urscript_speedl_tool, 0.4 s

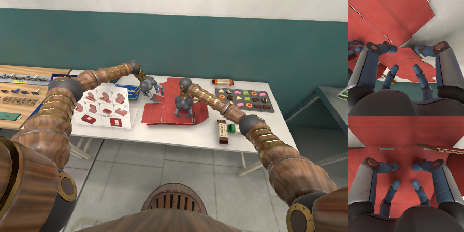R 71 816 602, 1 100 1, -73 2 -68, 58, tips 0 -41 177, 37 -1 176, 0 37 176, -37 -1 176. L -138 765 732, 42 91 -1, -91 42 4, 71, tips 0 45 179, 45 0 179, 0 -45 179, -45 0 179. Base. Head 5 55. Camera 1684, 0 82 57, 100 0 0

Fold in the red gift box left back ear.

speedl(in_tool([0.000, 0.000, 0.000, 0.00, 0.00, 0.00]), a=5) # right
rq_move(166) # right
set_thumb([0.000, 0.000, 0.000]) # right
set_index([0.000, 0.000, 0.000]) # right
set_middle([0.000, 0.000, 0.000]) # right
set_ring([0.000, 0.000, 0.000]) # right
speedl(in_tool([-0.002, -0.130, 0.001, 0.00, 0.00, 0.00]), a=5) # left
rq_move(163) # left
set_thumb([0.000, 0.000, 0.000]) # left
set_index([0.000, 0.000, 0.000]) # left
set_middle([0.000, 0.000, 0.000]) # left
set_ring([0.000, 0.000, 0.000]) # left
set_base([0.000, 0.000, 0.000])
set_head([0.00, 0.00])
